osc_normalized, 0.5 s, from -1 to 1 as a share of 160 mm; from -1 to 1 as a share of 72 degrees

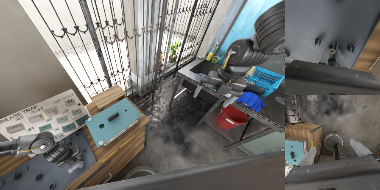R 358 -350 431, 0 0 -100, -58 -81 0, 110. L 307 386 16, 0 0 -100, 51 -86 0, 21. Base. Camera 128 -12 768, 66 -10 -74, -15 -99 0

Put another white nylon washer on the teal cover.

[0.000, 0.000, 0.000, 0.000, 0.000, 0.000, -1.00, 0.001, -0.006, 0.129, 0.000, 0.000, 0.000, 0.72, 0.000, 0.000, 0.000]
